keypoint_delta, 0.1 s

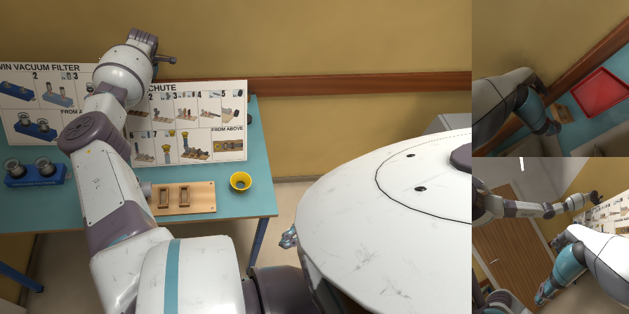R 216 804 253, -72 32 -61, -69 -37 62, 119, tips 21 -14 152, 30 130 154, 6 130 154. L -285 871 949, -18 97 -16, 7 -15 -99, 46, tips 22 -12 153, 22 -104 155, 8 -54 93. Base. Camera 1803, 4 81 58, 100 -5 0

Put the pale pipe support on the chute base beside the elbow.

R500500500t500500500i500500500m500500500 L499503500501500495500502504t500500500i500500500m501500499 B500500500
